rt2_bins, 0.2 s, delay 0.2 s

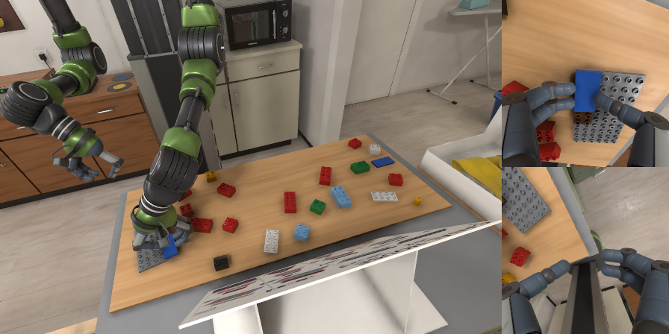R 392 -145 122, 0 0 -100, -19 -98 0, 40, tips 0 -29 130, 12 28 131, -12 28 131. L 572 26 23, -3 -3 -100, 31 -95 2, 23, tips 0 19 128, 12 -21 130, -12 -21 131. Camera 941 231 547, -76 4 -64, 13 99 -9

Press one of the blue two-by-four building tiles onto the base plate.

0 128 128 128 128 128 128 174 128 128 128 128 128 128 128 128 128 128 128 130 130 126 128 217 128 126 128 128 131 128 128 131 128
